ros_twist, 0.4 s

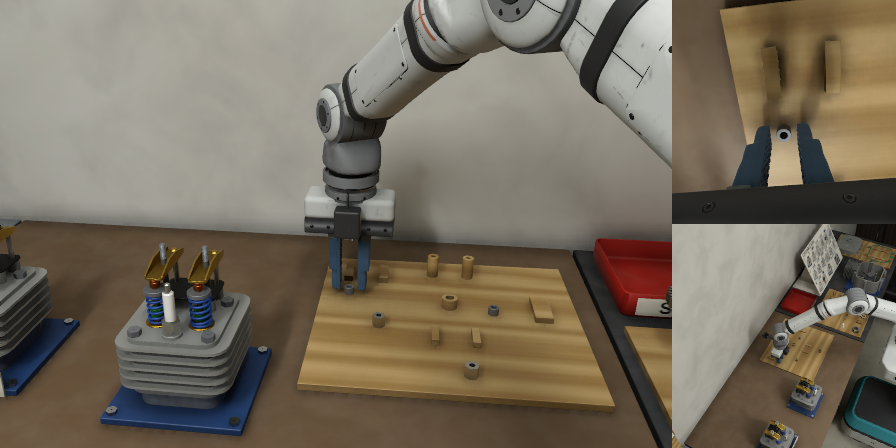R 646 367 31, 0 0 -100, 0 -100 0, 22. Base. Camera -137 285 450, 91 12 -40, 13 -99 0

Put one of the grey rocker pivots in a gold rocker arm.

twist: {linear: {x: 0.001, y: 0.001, z: -0.002}, angular: {x: 0.00, y: 0.00, z: 0.00}}
gripper: {position: 0.000}
cmd_vel: {linear: {x: 0.000, y: 0.000}, angular: {z: 0.000}}
